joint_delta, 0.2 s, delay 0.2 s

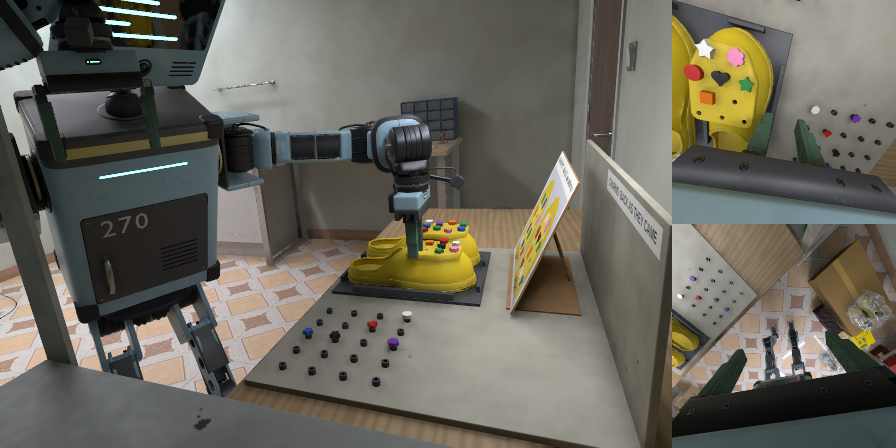R joints 139 26 -72 95 -63 114 -101, 419 -107 407, 0 0 -100, 0 -100 0, 110. L joints 106 60 -77 94 -94 95 -118, 524 381 136, 1 0 -100, 48 -88 1, 32. Torso joints 426. Base. Camera 1091 -239 440, -77 58 -28, 62 78 -10

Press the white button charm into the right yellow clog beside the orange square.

R500500500500500500501500 L453400481448458446546500 B500500500
